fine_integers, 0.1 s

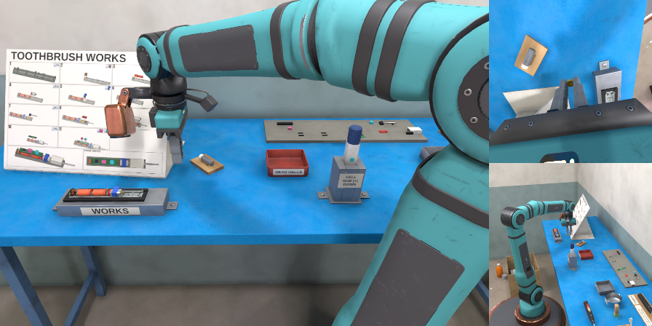R 395 326 79, 0 -1 -100, -100 -1 0, 12. Camera -250 168 460, 85 1 -53, 1 -100 0
39515,32621,7949,22341,-22065,113,1170

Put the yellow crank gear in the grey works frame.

34948,37628,7942,22441,-22015,3,0
